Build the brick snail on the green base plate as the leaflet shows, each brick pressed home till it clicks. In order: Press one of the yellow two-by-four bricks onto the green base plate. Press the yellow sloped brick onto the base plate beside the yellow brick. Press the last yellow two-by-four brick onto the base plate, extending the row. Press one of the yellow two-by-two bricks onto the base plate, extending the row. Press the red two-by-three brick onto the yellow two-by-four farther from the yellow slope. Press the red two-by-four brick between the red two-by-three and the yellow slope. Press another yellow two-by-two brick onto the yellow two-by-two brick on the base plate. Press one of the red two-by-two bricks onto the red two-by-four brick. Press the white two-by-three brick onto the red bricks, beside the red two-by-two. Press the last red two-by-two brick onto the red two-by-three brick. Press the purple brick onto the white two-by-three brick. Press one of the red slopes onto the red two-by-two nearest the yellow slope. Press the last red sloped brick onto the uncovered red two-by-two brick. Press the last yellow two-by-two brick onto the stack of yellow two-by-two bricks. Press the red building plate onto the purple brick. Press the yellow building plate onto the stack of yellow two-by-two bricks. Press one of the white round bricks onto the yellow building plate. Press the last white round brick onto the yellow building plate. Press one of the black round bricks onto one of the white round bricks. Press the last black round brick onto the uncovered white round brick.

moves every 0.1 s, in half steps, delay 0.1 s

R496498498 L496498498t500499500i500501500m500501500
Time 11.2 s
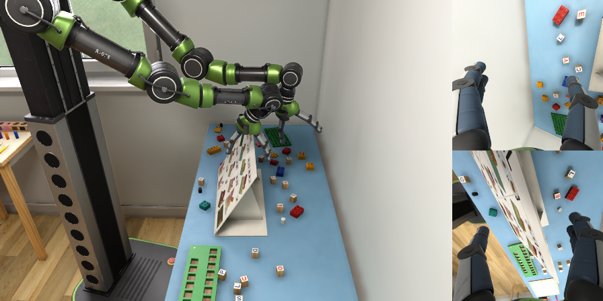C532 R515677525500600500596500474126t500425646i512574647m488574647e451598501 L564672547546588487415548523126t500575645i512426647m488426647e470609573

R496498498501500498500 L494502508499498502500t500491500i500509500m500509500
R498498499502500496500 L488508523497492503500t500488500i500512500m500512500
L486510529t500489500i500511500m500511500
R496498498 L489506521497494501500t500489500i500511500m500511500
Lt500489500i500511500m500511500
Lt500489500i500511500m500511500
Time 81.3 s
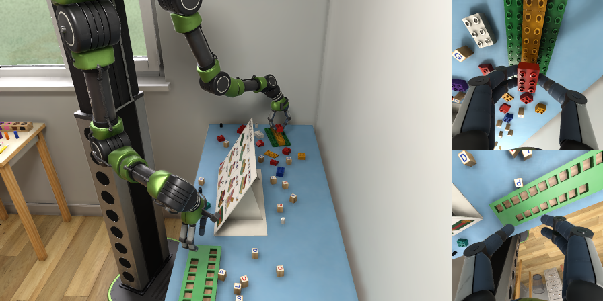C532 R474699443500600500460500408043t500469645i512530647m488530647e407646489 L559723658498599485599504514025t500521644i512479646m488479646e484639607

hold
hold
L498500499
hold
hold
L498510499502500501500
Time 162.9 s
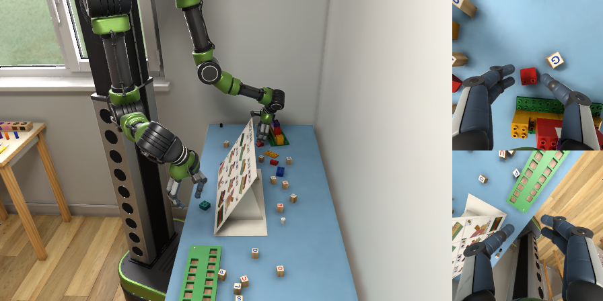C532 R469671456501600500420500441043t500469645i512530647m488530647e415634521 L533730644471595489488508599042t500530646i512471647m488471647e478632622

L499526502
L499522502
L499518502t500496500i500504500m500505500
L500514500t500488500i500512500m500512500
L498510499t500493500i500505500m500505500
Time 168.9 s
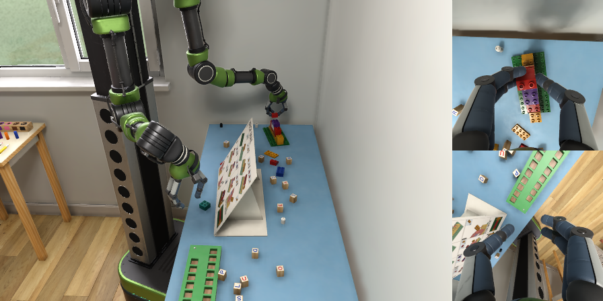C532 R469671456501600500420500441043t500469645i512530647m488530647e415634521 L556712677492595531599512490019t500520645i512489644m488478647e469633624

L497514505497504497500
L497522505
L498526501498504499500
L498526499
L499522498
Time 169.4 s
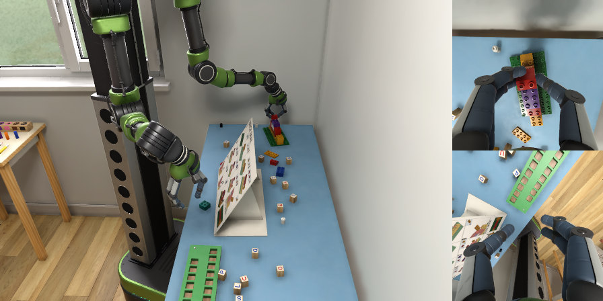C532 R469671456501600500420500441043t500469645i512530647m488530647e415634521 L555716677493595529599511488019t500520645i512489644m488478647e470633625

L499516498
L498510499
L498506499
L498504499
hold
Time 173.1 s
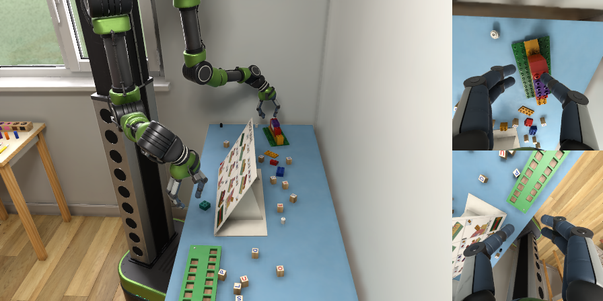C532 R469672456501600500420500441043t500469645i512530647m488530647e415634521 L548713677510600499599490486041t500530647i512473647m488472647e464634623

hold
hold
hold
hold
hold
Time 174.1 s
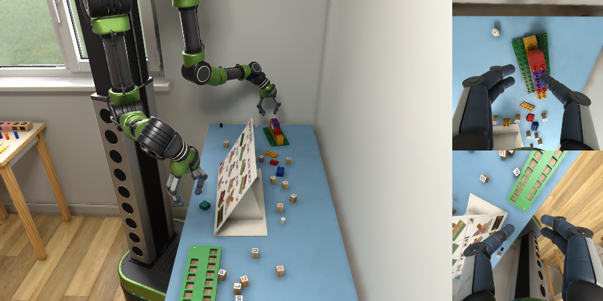C532 R469668458500600500418500443043t500469645i512530647m488530647e414634522 L548709674509600499598491480042t500530646i512471647m488471647e463634622

R499428549500522500500 L499500411509596498500
R500440541500518500500 L499506415509602498500
R498454531 L498510419509606498500
R497472518502508501500 L499510423507606498500
R497486510 L499508425507606498500
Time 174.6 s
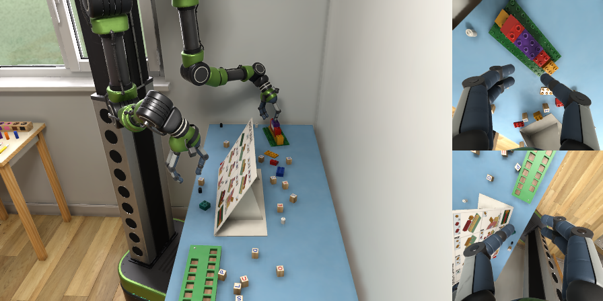C532 R469655467500600499411500454043t500469645i512530647m488530647e411633527 L548709656509600500562494422042t500530646i512471647m488471647e464634622

L498508427507606498500
R498498501501500498500 L500508430509606498500
L499510432509606498500
L499510432508606500500
L499510432508606500500
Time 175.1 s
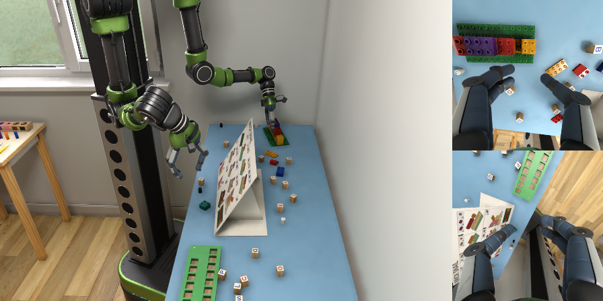C532 R469654468500600500410500456043t500469645i512530647m488530647e411633527 L548711641510599499493500400042t500530646i512471647m488471647e469633624

L499508432509606498500
L497508431509604498500
L498508429509604498500
L498508427509606498500
L499510425509606498500
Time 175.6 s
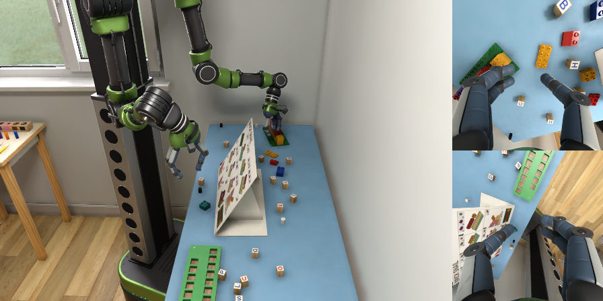C532 R469654468501600500410501456043t500469645i512530647m488530647e411633527 L548713628510599499429506430042t500530646i512471647m488471647e474633623

L500510421509606498500
L499512417509604498500
L498512415509598498500
L497512417509590498500
L498508427506572500500
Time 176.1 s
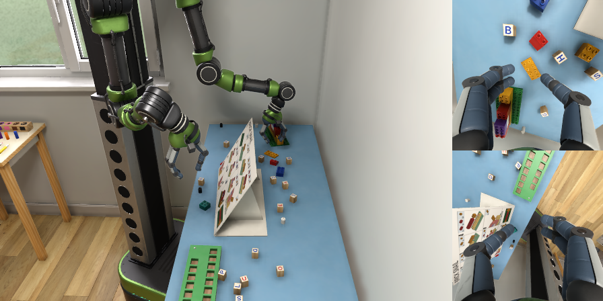C532 R469654468501600500410501456043t500469645i512530647m488530647e411633527 L548716612510599498401510494042t500530646i512471647m488471647e478632618

L499506442504554499500
L498504462502532499500
hold
L498500493500506500500
L498500499
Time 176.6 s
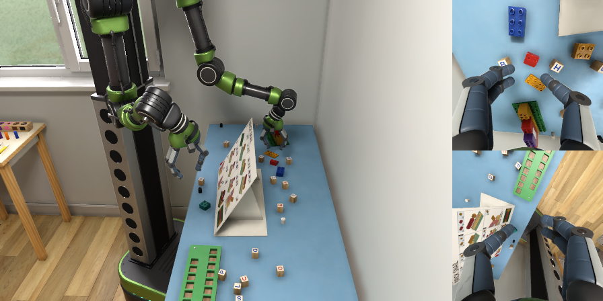C532 R469654468501600500410501456043t500469645i512530647m488530647e411633527 L548717602510599498403511524042t500530646i512471647m488471647e479632616

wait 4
L499498502
hold
hold
L505520497
L508540492
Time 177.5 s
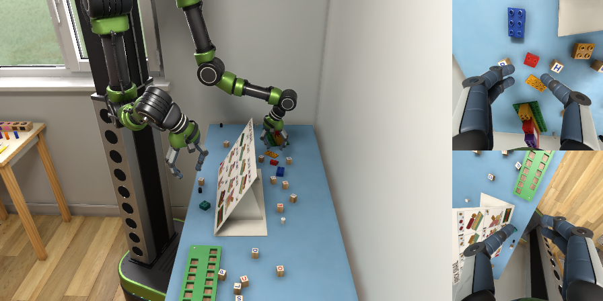C532 R469654468501600500410501456043t500469645i512530647m488530647e411633527 L548717602510599497404510524042t500530646i512471647m488471647e480632616

L513556489
L514560487
L511550490
L503538495
L501526498
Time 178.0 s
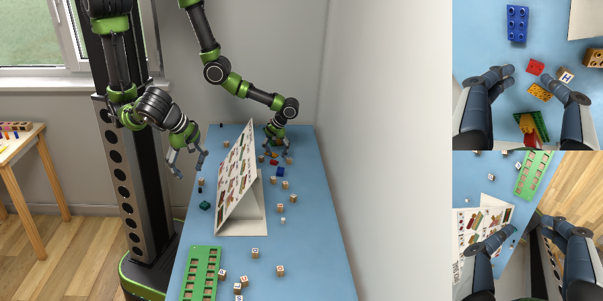C532 R469654468501600500410501456043t500469645i512530647m488530647e411633527 L551727600510599497404510524042t500530646i512471647m488471647e487630614

L498520499
L501514498
L502508494
L504504493
L504502493
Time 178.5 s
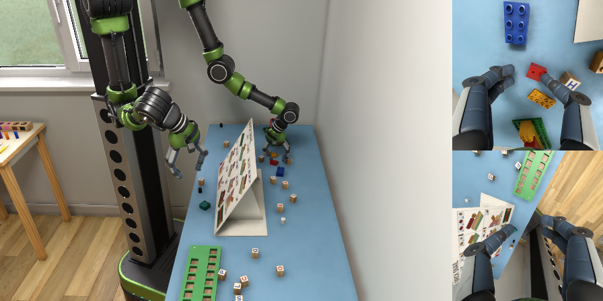C532 R469654468501600500410501456043t500469645i512530647m488530647e411633527 L551731600510599497404510524042t500530645i512471647m488471647e491629613

L503496495
L503490497t500497500i500503500m500503500
L501482498t500495499i500504499m500505499
L498476499501500498500t500488497i500509498m500510498
L496478501505500497500t500482494i500514496m500515496
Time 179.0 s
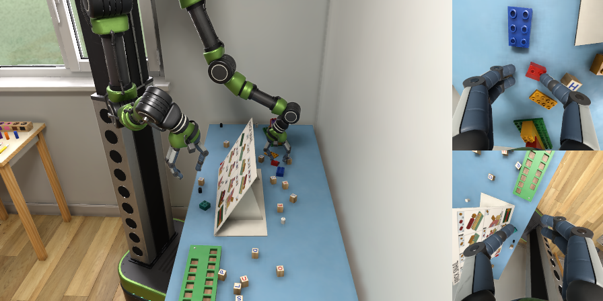C532 R469654468501600500410501455043t500469645i512530647m488530647e411633527 L552730599510599497404510524038t500528645i512473647m488473647e491628613

L493484502513500497500t500502501i500499501m500498500
L491492504522500495500
L489494503531498494500m500491502
L488498505535498493500
L488498505535498493500
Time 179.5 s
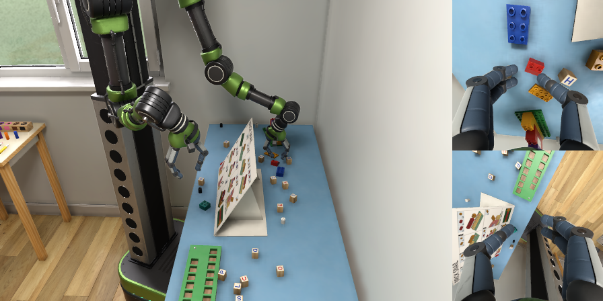C532 R469654468501600500410501456043t500469645i512530647m488530647e411633527 L551727599513599510404510525034t500526645i512475647m488475646e488629611

L488498505528498495500t500501500
L490498506522498495500
hold
hold
hold
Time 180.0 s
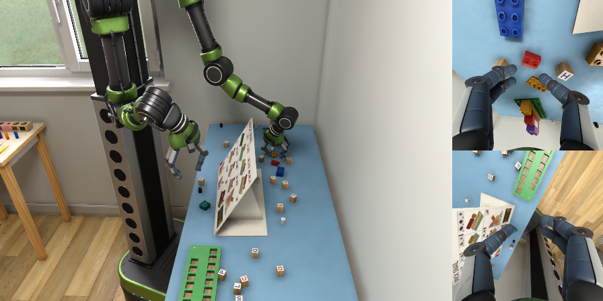C532 R469654468501600500410501456043t500469645i512530647m488530647e411633527 L549727601516595526404509526036t500527645i512474647m488474646e488629609

L498500501502500501500
hold
hold
hold
L498510501
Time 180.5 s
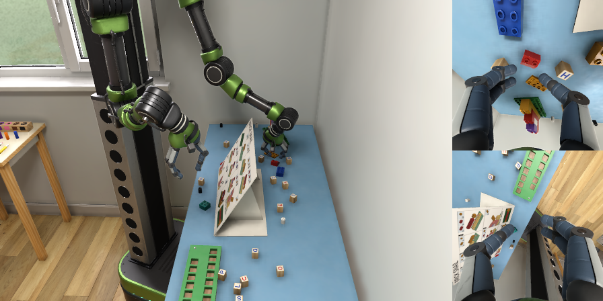C532 R469654468501600500410501456043t500469645i512530647m488530647e411633527 L549727601515595527404508526036t500527645i512474647m488474646e488629609

L498522501
L498532501
L498536501
L500534500
L498528501t500496500i500505500m500504500
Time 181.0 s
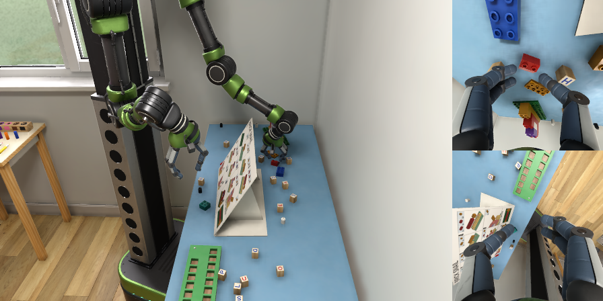C532 R469654468501600500410501456043t500469645i512530647m488530647e411633527 L549732601515595527404508526036t500527645i512474647m488474646e493627607

L498520499t500495500m500510500
L498514501i500505500m500505500
Lt500495500i500505500m500505500
Lt500498500i500502500m500501500
Lt500494498i500506498m500504499
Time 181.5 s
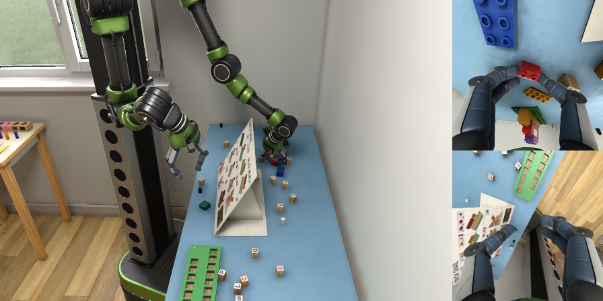C532 R469654468501600500410501456043t500469645i512530647m488530647e411633527 L549736601515595527404508526027t500523646i512478647m488480646e496626606

Lt500489496i500510497m500507498
Lt500488495i500511496m500508497
Lt500488496i500512496m500507498
Li500513496
Lt500491497i500515495
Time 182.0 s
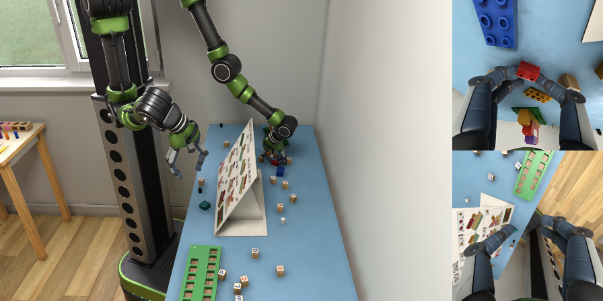C532 R469654468501600500410501456043t500469645i512530647m488530647e411633527 L549736601515595527404508526019t500519644i512477647m488488644e496626606

L498496501
L498484501
L498466499499502502500
L502440494499512504500
L505424487499528510500
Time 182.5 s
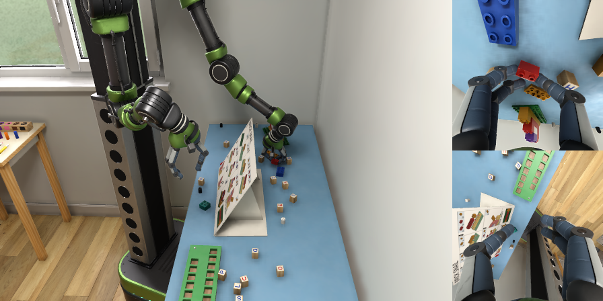C532 R469654468501600500410501456043t500469645i512530647m488530647e411633527 L549732601515595527404508527018t500519644i512477647m488490644e492628607

L508422477500552516500
L511430472502574523500
L515442467501588527500
L515452467501594527500
L515460467499596527500
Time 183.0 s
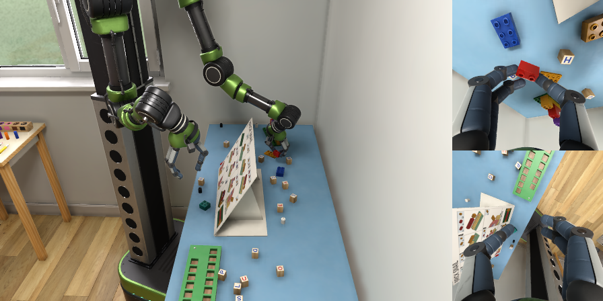C532 R469654468501600500410501456043t500469645i512530647m488530647e411633527 L551720596513597521423497563018t500519644i512477647m488490644e488629607

L513464466498598524500
L513466466498600524500
L513468466496600522500
L515468465495600519500
L515470465495600517500
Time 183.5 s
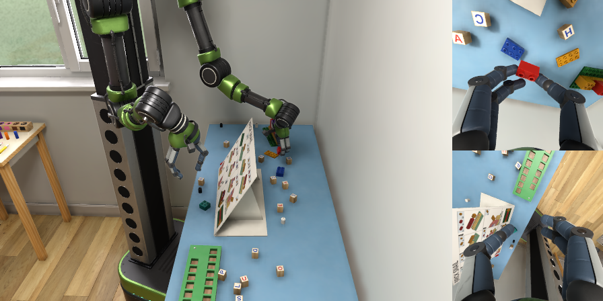C532 R469654468501600500410501456043t500469645i512530647m488530647e411633527 L555713588507599512480490598018t500519644i512477647m488490644e485630606

L516470461494602515500
L517470459492600514500
L517470459491594512500
L518468461492586508500t500492498i500516495m500502499
L515472467493568504500
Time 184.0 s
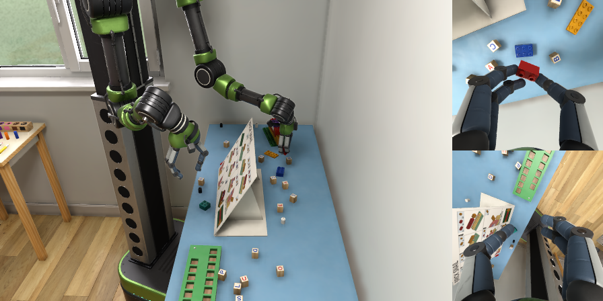C532 R469654468501600500410501456043t500469645i512530647m488530647e411633527 L559706579501600502551497586018t500519644i512477647m488490644e478631609

L511478472495550503500
L507486481496530501500
hold
L501496498
hold
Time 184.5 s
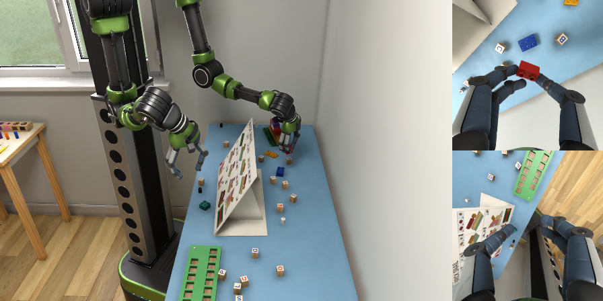C532 R469654468501600500410501456043t500469645i512530647m488530647e411633527 L560704575500600500569500572018t500520644i512478647m488492643e477632609

hold
hold
L498500501500500500500 B500502504
B499508516
L499500502 B497516533
B495524549
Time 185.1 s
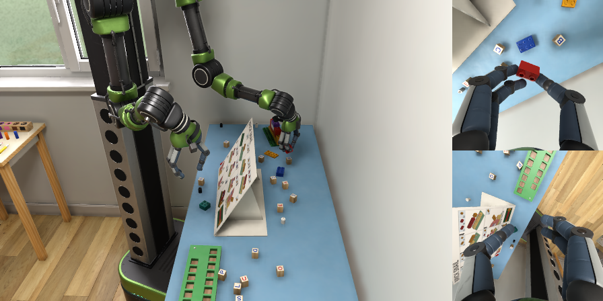C532 R473654470501600501412501453043t500469645i512530647m488530647e414633530 L560704581500600500567500574018t500520644i512478647m488492643e476632615

B494530560
B493533566
B493533566
B494530561
L496496495 B495524551
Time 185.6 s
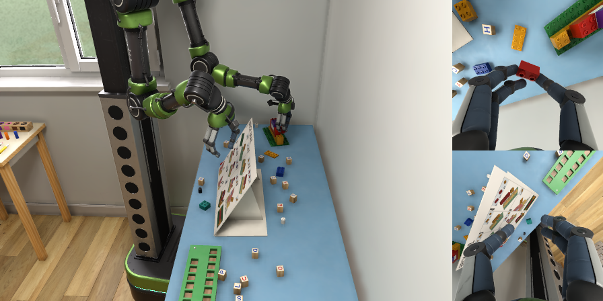C532 R496654500500600500424500436043t500469645i512530647m488530647e426633544 L560704626500600499551500586018t500520644i512478647m488492643e470632639

B496517536
B498509519
hold
hold
hold
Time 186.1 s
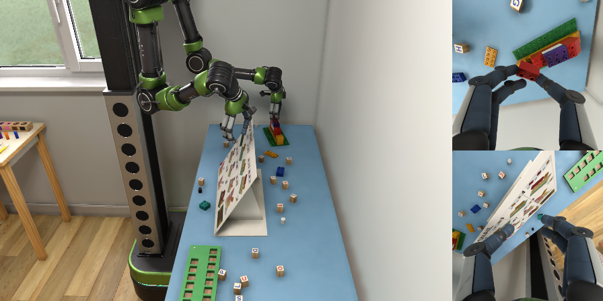C532 R506654517501600500431500427043t500469645i512530647m488530647e431633552 L554704650500600499540500591018t500520644i512478647m488492643e464632652

hold
hold
L498500506498502499500
L500500510496512499500
L504502515488526499500
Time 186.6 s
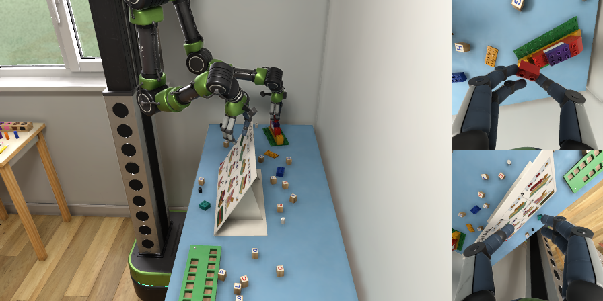C532 R506654517501600500431501427043t500469645i512530647m488530647e431633552 L555704649500600499541500591018t500520644i512478647m488492643e464632652

L506504519480548498500
L507508525470566494500
L508508530465580488500
L509512533464582482500
L510514534468574480500
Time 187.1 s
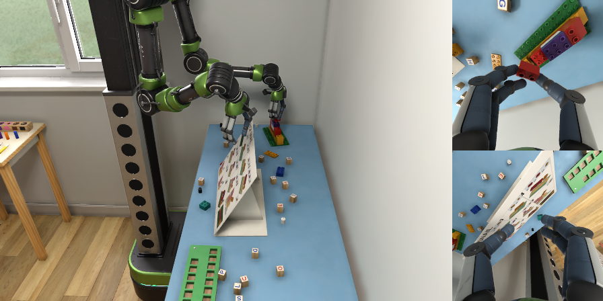C532 R506654517501600500431501427043t500469645i512530647m488530647e431633552 L556706653499598482572513568018t500520644i512478647m488492643e458633656

L510522531473562479500
L510530524483542483500
L507536515i500517494
L503528507
hold
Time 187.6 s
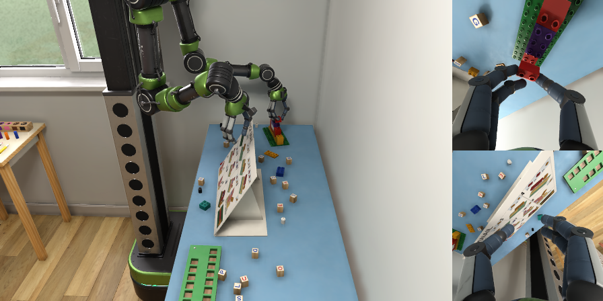C532 R506654517501600500431501427043t500469645i512530647m488530647e431633552 L558711657501595468592512538018t500520644i512478647m488492643e459633658

hold
L497500500
hold
hold
L498502496500498500500
L497504493500496500500
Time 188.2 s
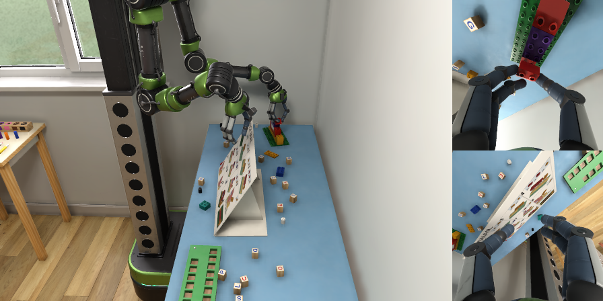C532 R506654517501600500431501427043t500469645i512530647m488530647e431633552 L558712657501595468592512538018t500520645i512478647m488492643e459633658

L496510495
L495514497
L496520499
L497522500
L499522502
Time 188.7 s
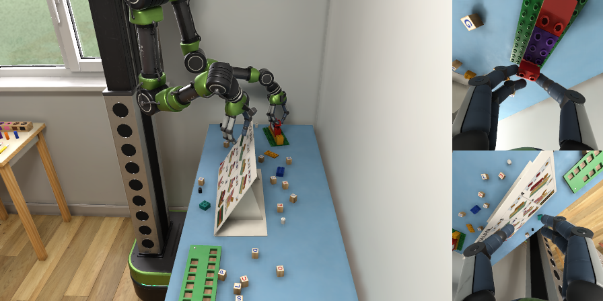C532 R506654517501600500431501427043t500469645i512530647m488530647e431633552 L558715657501595468591512539018t500520645i512478647m488492643e460633658

L498520503
L499516502
L499512502
hold
L499504502
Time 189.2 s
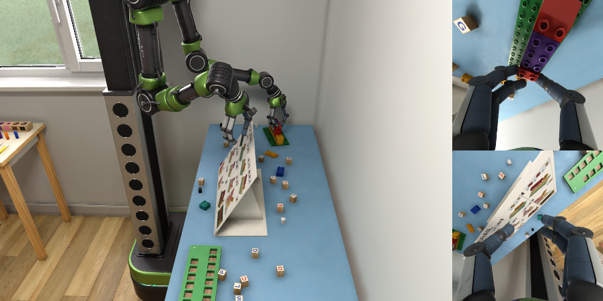C532 R506654517501600500431501427043t500469645i512530647m488530647e431633552 L558719657502595468591512539018t500520645i512478647m488492643e461633658

L497502500
hold
hold
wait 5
L498504499t500487496i500520492m500503499
L497510500499500502500t500486496i500521492m500504499
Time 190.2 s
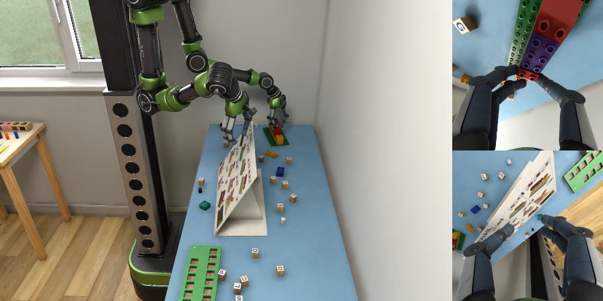C532 R506654517501600500431501427043t500469645i512530647m488530647e431633552 L558719657502595468591512539018t500520645i512478647m488492643e461633658

L497514500498500503500
L497514500497500505500t500489497i500517494m500502499
L496508499499500502500t500496499i500506499m500501500
L496496499504500498500t500501500i500499500m500499500
L495484497515498493500t500502500i500498500m500497500
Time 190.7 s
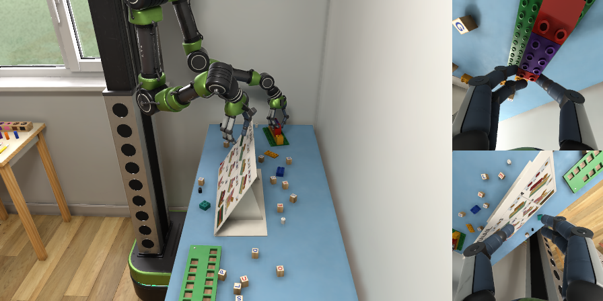C532 R506654517501600500431501427043t500469645i512530647m488530647e431633552 L558720657500594467591513539017t500520645i512477647m488493643e462632659

L493472495527498492500t500504500i500497500m500496501
L487464494537498492500t500504500i500496500m500494501
L480466491546498490500t500508500i500495500m500486502
L462476488547498492500t500505501i500498500m500485503
L453486487543498491500t500503500m500487502
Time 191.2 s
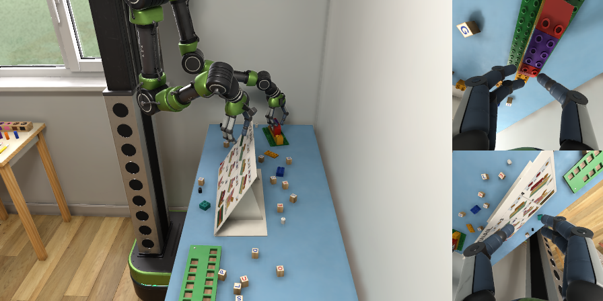C532 R506654517501600500431501427043t500469645i512530647m488530647e431633552 L556716656505599487591501542032t500527645i512472647m488484644e453633656

L461496493531500495500m500492502
L476504496517500497500
L490512500
L494522501
L499526502m500499500
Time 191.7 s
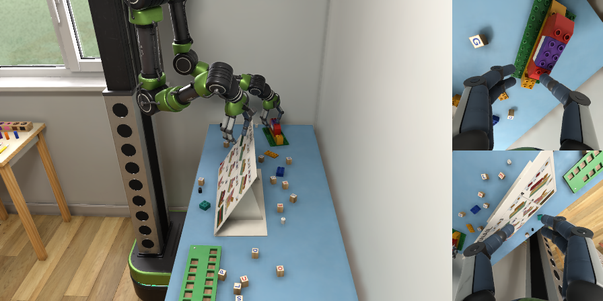C532 R506654517501600500431501427043t500469645i512530647m488530647e431633552 L550716655508600504591491541038t500528645i512472647m488473647e449634656

L499526502
L496530502
L496532502t500504502
Lt500506503
L494526501
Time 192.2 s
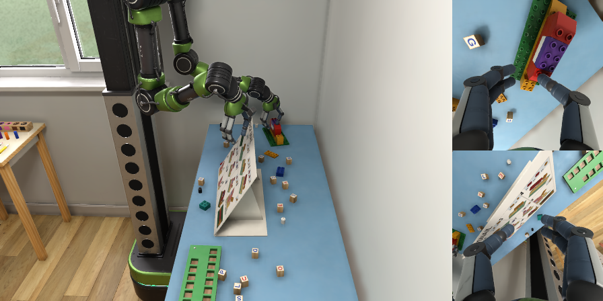C532 R505654516501600500431501427043t500469645i512530647m488530647e431633552 L551717655511599505590488541035t500524643i512472647m488473647e450634656

L493510500t500508504
L493490500
L494476501t500509504
L499466502
L500468500
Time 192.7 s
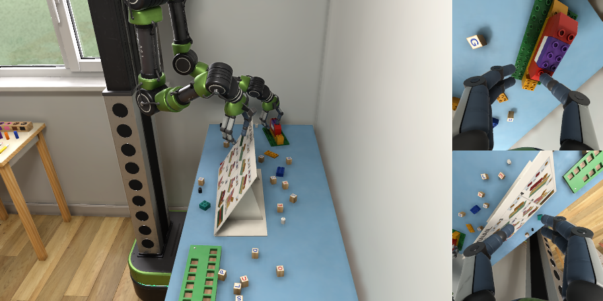C532 R506654517501600500431501427043t500469645i512530647m488530647e431633552 L550716655509599505591490541042t500531647i512472647m488473647e448634656

L497478500t500499500
Lt500496498
Lt500495498
hold
hold
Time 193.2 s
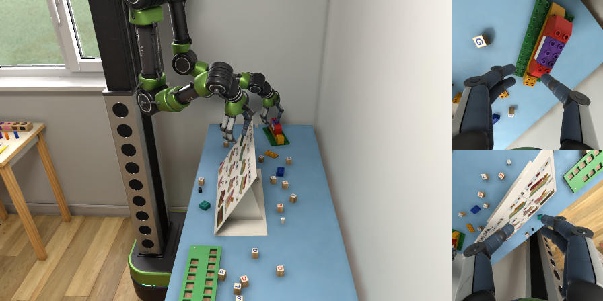C532 R506654517501600500431501427043t500469645i512530647m488530647e431633552 L550712655508600504591491541040t500530646i512472647m488473647e447634656

hold
hold
L493484495500498500500t500508500i500492500m500492500
L491472489498490499500t500516500i500484500m500483500
L482472477497468498500t500516500i500484500m500483500
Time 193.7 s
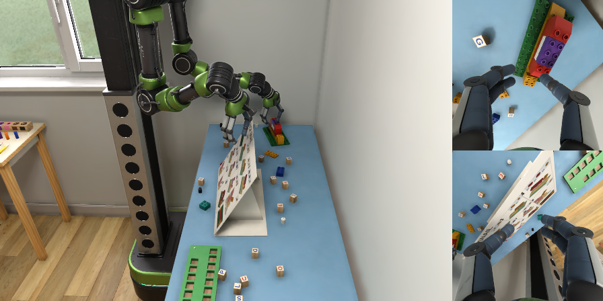C532 R506654517501600500431501427043t500469645i512530647m488530647e431633552 L550711655508600504590491542045t500532646i512469647m488469647e447634656

L472480466494442498500
L468490458492420497500m500495500
L466498457492406494500
L468502458491400491500
L469504461490396490500
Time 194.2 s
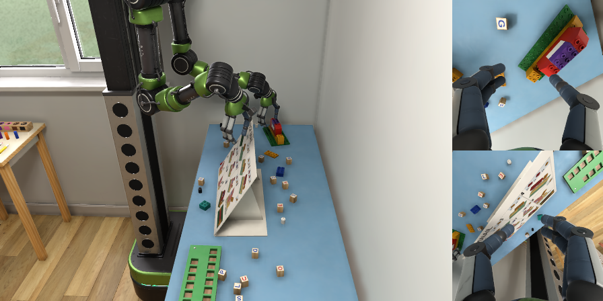C532 R506654517501600500431501427043t500469645i512530647m488530647e431633552 L545709648508600503563492577073t500545646i512456647m488455647e449634656

L470504462488396489500
L471506465485394490500
L472506466484396489500
L471506468481396489500
L473506469480396491500
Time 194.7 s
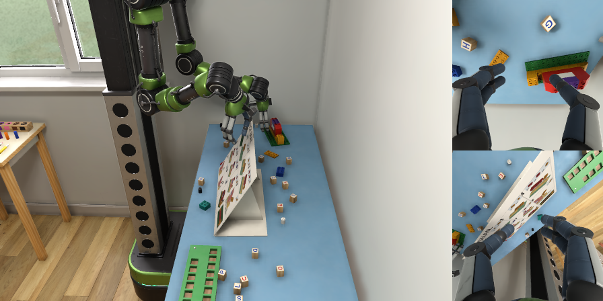C532 R506654517501600500431501427043t500469645i512530647m488530647e431633552 L540710641514599502504498600073t500546646i512456647m488455647e453633653

L475506470479396492500
L475508470478396497500
L476506471477396498500
L476506471476396500500
L475506470477398501500
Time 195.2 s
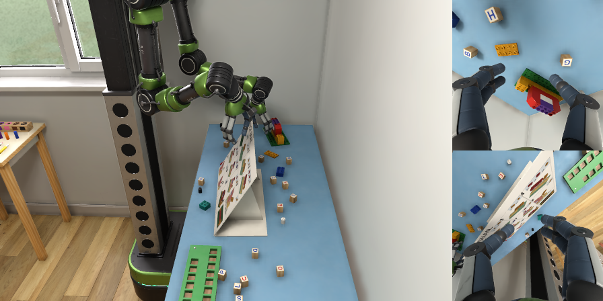C532 R506654517501600500431501427043t500469645i512530647m488530647e431633552 L535711635519598499438513577073t500546646i512456647m488455647e457633652

L473506472478398504500
L475506473477398506500
L475508473478396507500
L476508471478396507500
L475506470479396510500
